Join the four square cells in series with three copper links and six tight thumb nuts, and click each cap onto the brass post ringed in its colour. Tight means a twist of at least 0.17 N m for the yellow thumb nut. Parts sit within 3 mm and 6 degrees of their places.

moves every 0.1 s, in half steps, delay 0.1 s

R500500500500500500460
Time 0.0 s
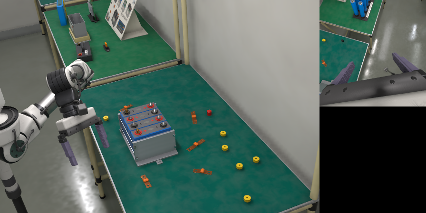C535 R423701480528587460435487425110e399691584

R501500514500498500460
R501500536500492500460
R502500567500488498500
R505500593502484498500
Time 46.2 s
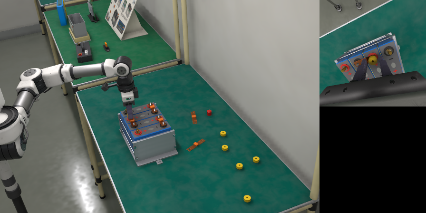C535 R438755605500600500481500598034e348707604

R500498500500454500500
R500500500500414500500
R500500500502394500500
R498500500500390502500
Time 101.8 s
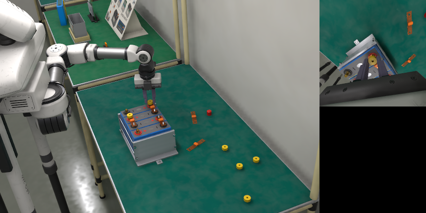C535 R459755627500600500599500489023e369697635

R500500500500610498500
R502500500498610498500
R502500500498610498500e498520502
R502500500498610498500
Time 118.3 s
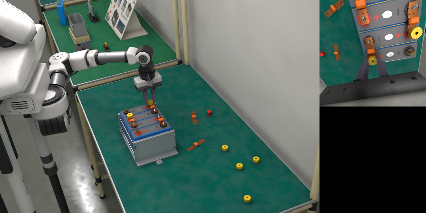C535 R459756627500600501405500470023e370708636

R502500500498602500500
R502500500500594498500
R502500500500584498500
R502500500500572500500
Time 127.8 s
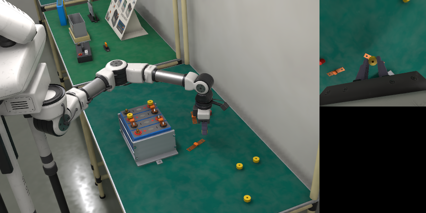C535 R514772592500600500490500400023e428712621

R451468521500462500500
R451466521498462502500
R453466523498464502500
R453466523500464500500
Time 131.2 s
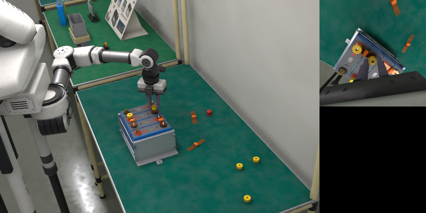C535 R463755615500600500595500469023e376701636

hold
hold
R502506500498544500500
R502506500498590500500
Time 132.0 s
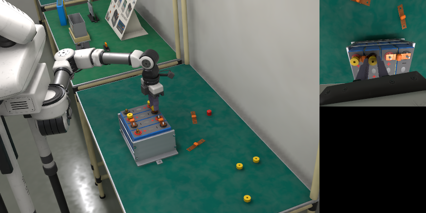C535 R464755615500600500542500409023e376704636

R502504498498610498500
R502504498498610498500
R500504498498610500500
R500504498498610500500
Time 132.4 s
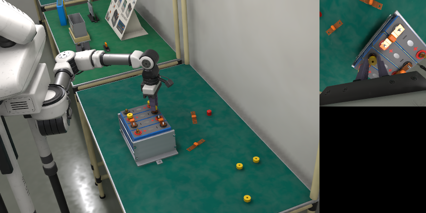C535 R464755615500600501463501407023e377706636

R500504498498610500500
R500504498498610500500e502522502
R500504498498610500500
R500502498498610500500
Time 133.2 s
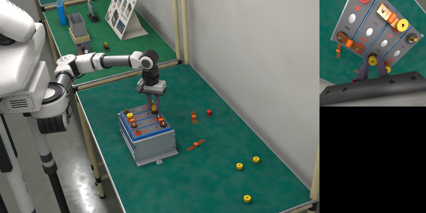C535 R463755615500600500409500542023e377711636

R500502500500610498500
R502502500498610498500
R502500500500608500500
R502500500500600498510
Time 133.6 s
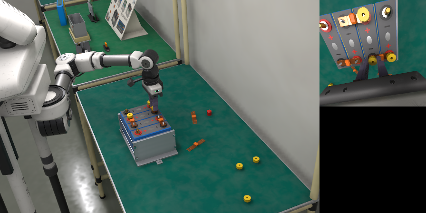C535 R463755615500600500469500595023e376709636

R502500500498564498507
R502500500500524500500
R502500500500504500500
R500500500500492500500
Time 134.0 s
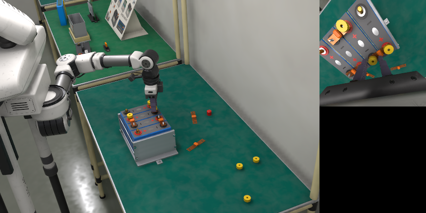C535 R463755615500600500507500600031e377710636

R500500500500454500500
R500500500500412500500
R500500500500394500500
R498500500500390500500
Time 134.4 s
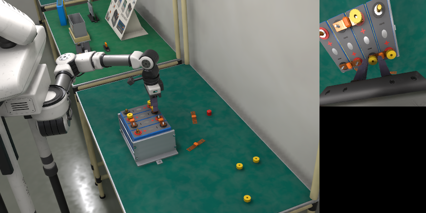C535 R463755615500600500464500593030e377709636

R500500500500390500500
R500500500500390500500
R500500500500390500500e500494500
R500500500500390500500
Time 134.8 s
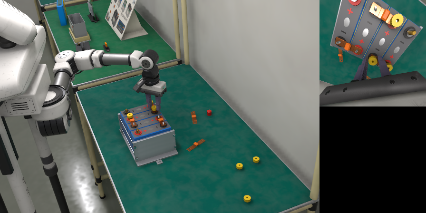C535 R463755615500600500407500537030e376706636

R500500500500390500500
R500502500500390502500
R500500500500390500500
R500500500500390500500
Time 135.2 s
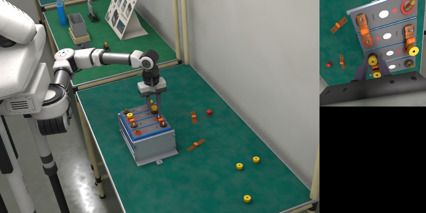C535 R463755615500600501415500448030e376703636

R498500500500390500500
R500500500500390500500
R500500500500390500500
R500500500500390500500
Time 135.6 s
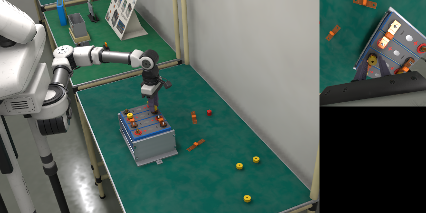C535 R463755615500600500480500402030e376699635

R500498500500390500500
R500500500500390500500
R500500502500390502500e500488498
R498500500500390502500
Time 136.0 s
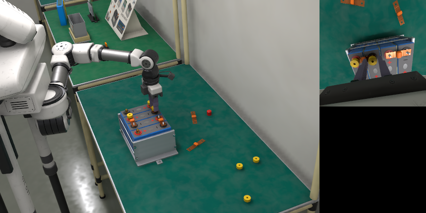C535 R463755615500600500558500419030e375695635

R500500500500392500500
R500500500500392500500
R500500500500390500500
R500500500500390502500
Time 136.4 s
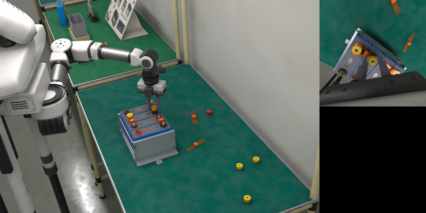C535 R463755615500600500597500477030e375692634

R500500500500390502500
R500500500502390500500
R500500500500390500500
R500498500500398500500e503476491
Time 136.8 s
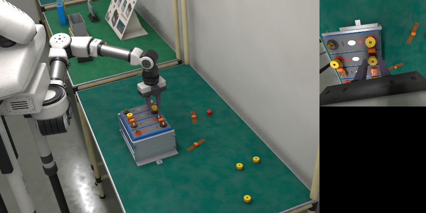C535 R463755615500600500583500556030e375685632

R500498500500436500500
R500500500500476500500
hold
R500500500500500500483
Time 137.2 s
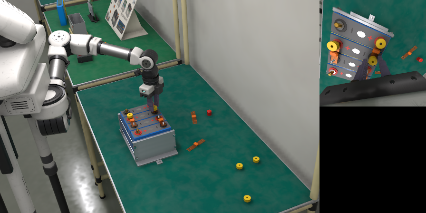C535 R463755615501600500555500583030e375681631

hold
hold
hold
hold
hold
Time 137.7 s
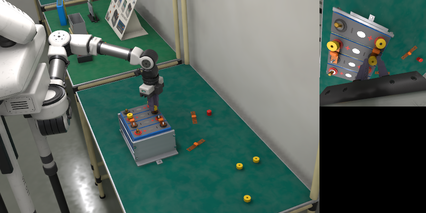C535 R463755615501600500555500583023e375681631

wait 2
R500500500500546500500
R500500500500592500500
R500500500500608500500
R500500500500608500500
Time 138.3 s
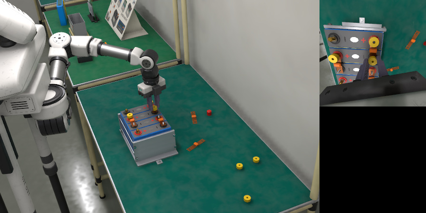C535 R463755615500600500585500552023e375684632

R500500500500608500500
R500500498498610500500e498536511
R500500498498610500500
R500500498498608498500
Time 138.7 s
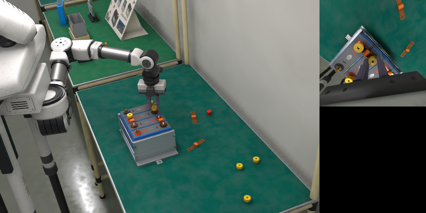C535 R463755615500600500597500474023e375690633

R500500498500608498500
R498500498500610500500
R498500498498610500500
R498500498498608500500
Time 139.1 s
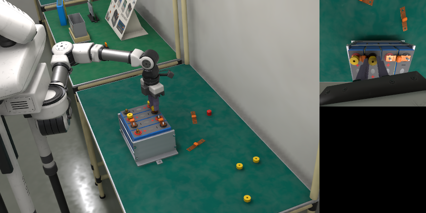C535 R464755615500600501547501412023e375695635

R498500500498608500500
R498500500498610500500
R498500500498610500500
R498500500498608500500
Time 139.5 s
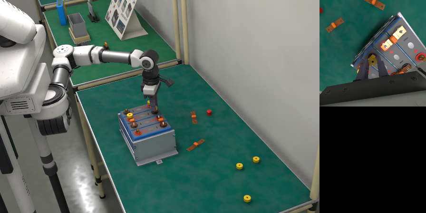C535 R464755615500600501468501405023e376699635

R498500500498608500500
R498500500498610500500
R500500500498610500500
R500500500500608500500e502520502
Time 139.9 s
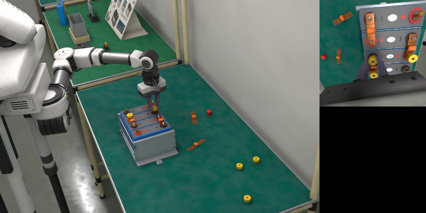C535 R463755615500600500409500458023e376703636

R500500500500608500500
R500500500500608500500
R500500500500610500500
R500500500500610500500
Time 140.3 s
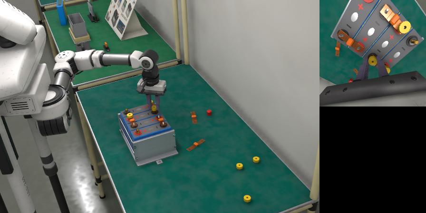C535 R463755615500600500407500537023e376706636

R500498500500608498500
R500498500498608498500
R502498500498610500500
R502498500500602500510
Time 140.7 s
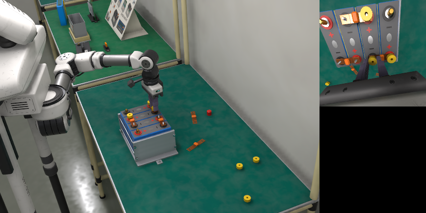C535 R463755615500600500473500596023e376709636

R502498500500564498507
hold
R500500500
R500502500500492500500
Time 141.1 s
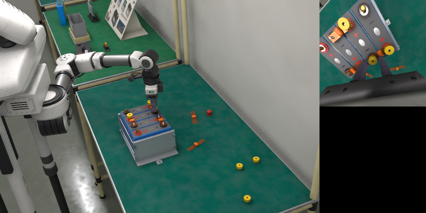C535 R463755615500600500501500600030e376710636

R500500500500456500500
R500500500500414500500
R498500500500394502500
R500500500500390502500e500494500
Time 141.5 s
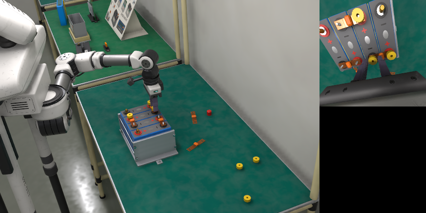C535 R463755615500600500459500591030e376709636

R500500500500390500500
R500500500500390500500
R500500500500390500500
R500500500500390500500
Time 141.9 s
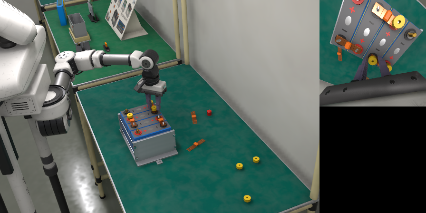C535 R463755615500600500403500523030e376706636

R500500500500390500500
R500500500500390500500e500492500
R498500500500390500500
R500500500500390500500
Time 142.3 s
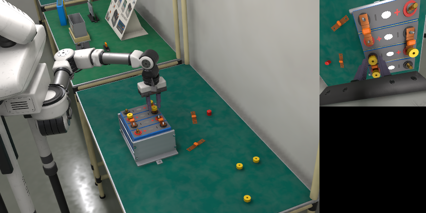C535 R463755615500600500412500453030e376704636

R500500500500390502500
R500500500500390502500
R500500500500390500500
R500500500500390500500
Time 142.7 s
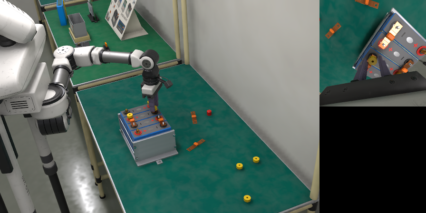C535 R463755615500600500475500403030e376700635

R500500500500390500500
R500500500500390500500
R500500500500390500500
R500498500500390502500
